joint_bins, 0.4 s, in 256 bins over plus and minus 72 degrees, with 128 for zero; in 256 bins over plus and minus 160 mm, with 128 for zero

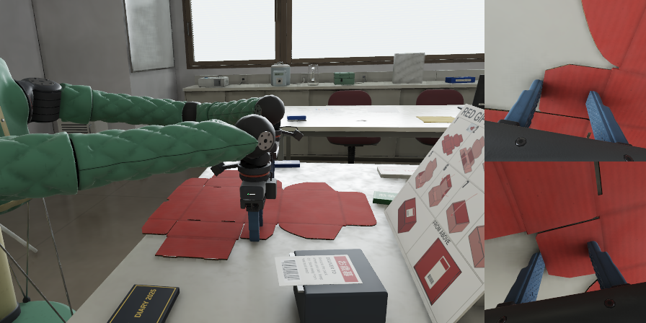R joints 88 17 -89 72 -90 87 -138, 922 39 774, -1 6 -100, -23 97 6, 55. L joints 71 52 -66 92 81 -97 51, 846 365 774, 1 -6 -100, 22 -97 6, 56. Torso joints 466. Base. Camera 1190 -665 1142, -37 89 -28, 92 38 -3

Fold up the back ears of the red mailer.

126 131 136 129 136 125 125 127 126 131 136 129 138 134 126 128 128 128 128 128
